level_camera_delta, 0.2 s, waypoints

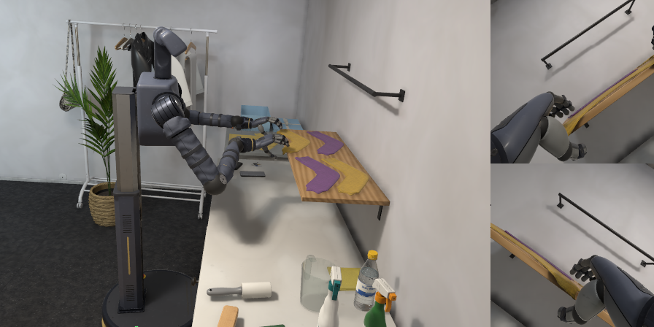R 205 615 1862, 80 58 16, 57 -81 12, 66, tips 15 6 124, 21 87 126, 4 87 126, -13 87 122, -28 90 109. L 202 617 2161, 80 58 -16, -57 81 12, 66, tips 15 -6 124, 21 -87 125, 4 -87 125, -13 -88 122, -28 -90 109. Base. Camera 1042, 2 35 94, 100 -6 0

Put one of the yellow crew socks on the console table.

R513503501500500500501t500500500i500500500m500500500r500500500l500500500 L513503500500500500501t500500500i500500500m500500500r500500500l500500500 B500500500
